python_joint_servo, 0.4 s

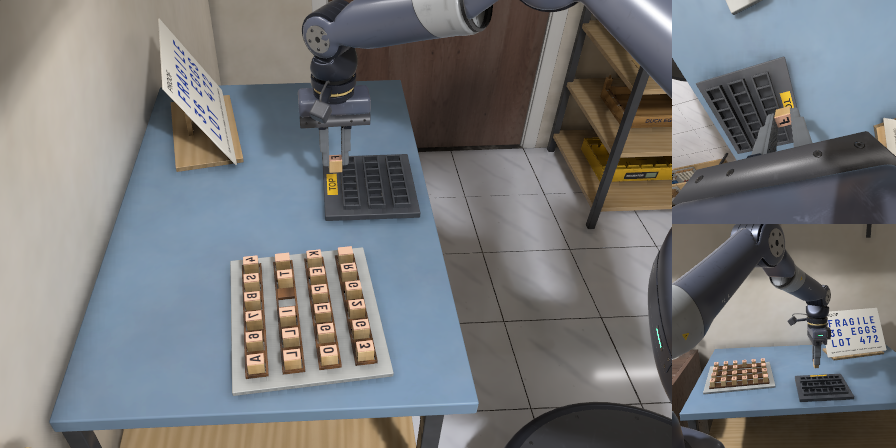R joints 16 69 43 0 68 53, 663 -176 81, -1 1 -100, 93 36 -1, 21. Torso joints 549. Camera 406 643 698, 22 -71 -67, -96 -29 -1
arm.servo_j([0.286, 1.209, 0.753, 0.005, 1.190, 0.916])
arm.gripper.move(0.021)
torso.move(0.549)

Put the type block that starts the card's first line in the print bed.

arm.servo_j([0.382, 1.292, 0.598, 0.001, 1.256, 0.839])
arm.gripper.move(0.011)
